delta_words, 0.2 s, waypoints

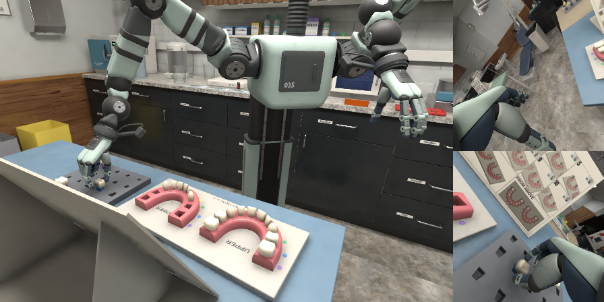R -331 353 609, 0 100 0, -48 0 -88, 17, tips 12 19 105, 12 60 105, 5 36 62, -8 34 55. L 354 165 541, 0 100 0, -20 0 98, 81, tips 13 10 103, 18 -89 104, 3 -89 105, -11 -90 102. Base. Camera 395, 1 39 92, 100 -2 0

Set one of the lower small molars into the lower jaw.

R right 0 close 6t500505500i500496500m500500500r500500500 L right 0 B500500500
